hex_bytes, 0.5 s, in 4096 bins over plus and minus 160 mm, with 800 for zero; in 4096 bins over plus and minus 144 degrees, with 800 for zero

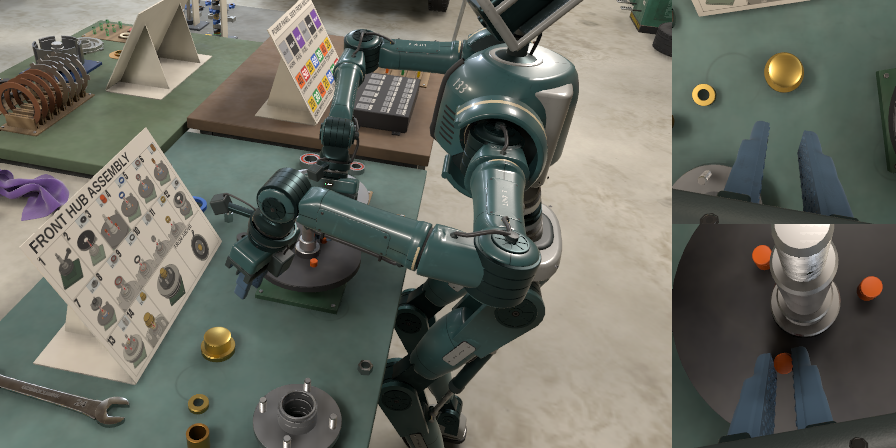R 20 749 1036, -8 91 -41, -98 1 21, 14. L -101 650 750, -28 94 18, 56 0 83, 24. Base. Camera 845, 3 57 82, 100 -6 0

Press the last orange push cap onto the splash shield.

7E680681F803804801BD0800800800800800800C8E800800800
